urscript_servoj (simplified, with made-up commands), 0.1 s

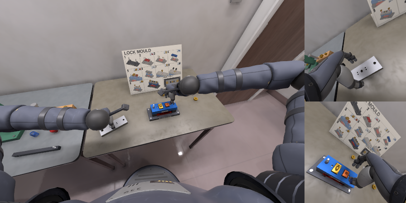R joints 104 45 -116 124 49 -62 83, 504 -132 118, 2 -1 -100, 98 18 2, 37, tips 15 21 124, 24 72 126, 7 73 125, -10 41 61, -22 39 56. L joints 82 51 -106 138 38 -98 119, 409 201 65, 0 0 -100, -88 -48 0, 70, tips 15 -4 124, 24 -89 126, 7 -89 126, -10 -40 66, -22 -39 60. Torso joints 599. Camera 127 -5 565, 63 -5 -77, -7 -100 0
right: servoj([1.8095, 0.7819, -2.0162, 2.1560, 0.8600, -1.0795, 1.4444])
right: rq_move(157)
right: set_thumb([0.015, 0.021, 0.124])
right: set_index([0.024, 0.072, 0.126])
right: set_middle([0.007, 0.073, 0.125])
right: set_ring([-0.010, 0.041, 0.061])
right: set_little([-0.022, 0.039, 0.056])
left: servoj([1.4332, 0.8857, -1.8431, 2.4097, 0.6639, -1.7027, 2.0812])
left: rq_move(69)
left: set_thumb([0.015, -0.004, 0.124])
left: set_index([0.024, -0.089, 0.126])
left: set_middle([0.007, -0.089, 0.126])
left: set_ring([-0.010, -0.040, 0.066])
left: set_little([-0.022, -0.039, 0.060])
set_torso([0.599])

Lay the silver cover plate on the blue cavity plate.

right: servoj([1.8598, 0.8565, -2.0183, 2.0778, 0.9726, -0.9985, 1.2774])
right: rq_move(158)
right: set_ring([-0.010, 0.040, 0.066])
right: set_little([-0.021, 0.039, 0.059])
left: servoj([1.4358, 0.8825, -1.8403, 2.4079, 0.6697, -1.7053, 2.0800])
left: rq_move(68)
left: set_middle([0.007, -0.090, 0.126])
left: set_little([-0.021, -0.039, 0.059])
